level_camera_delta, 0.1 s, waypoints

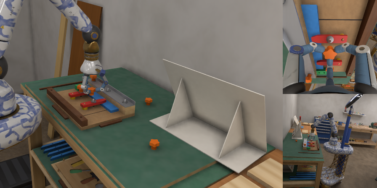R -178 499 1151, 1 100 0, -99 1 -13, 28, tips 0 -23 131, 19 11 132, -19 11 132. Base. Camera 593, 3 39 92, 100 -8 0

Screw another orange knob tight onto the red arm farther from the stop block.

R505504495500501500485t500503499i495499498m506497497 B500500500
